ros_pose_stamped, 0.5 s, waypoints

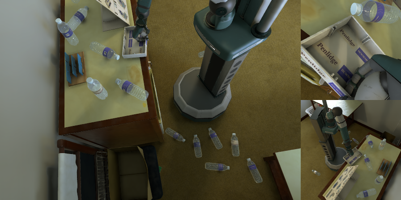R 373 -266 977, -37 13 -92, 80 -45 -39, 0, tips 16 27 122, 20 40 109, 5 40 108. Base. Camera 633 507 2001, -8 -36 -93, -86 49 -12
pose: {position: {x: 0.3729, y: -0.2655, z: 0.9770}, orientation: {x: -0.842, y: -0.501, z: 0.128, w: 0.156}}
gripper: {position: 0.0000}
thumb: {thumb_x: 0.0163, thumb_y: 0.0274, thumb_z: 0.1217}
index: {index_x: 0.0202, index_y: 0.0398, index_z: 0.1091}
middle: {middle_x: 0.0051, middle_y: 0.0396, middle_z: 0.1080}
base: {forward: 0.0000, left: 0.0000, turn_left: 0.000}

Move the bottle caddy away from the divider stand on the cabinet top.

pose: {position: {x: 0.3688, y: -0.2694, z: 0.9639}, orientation: {x: -0.813, y: -0.530, z: 0.153, w: 0.184}}
thumb: {thumb_x: 0.0185, thumb_y: 0.0569, thumb_z: 0.1090}
index: {index_x: 0.0182, index_y: 0.0333, index_z: 0.1075}
middle: {middle_x: 0.0062, middle_y: 0.0336, middle_z: 0.0988}
base: {forward: -0.0001, left: 0.0000, turn_left: 0.000}
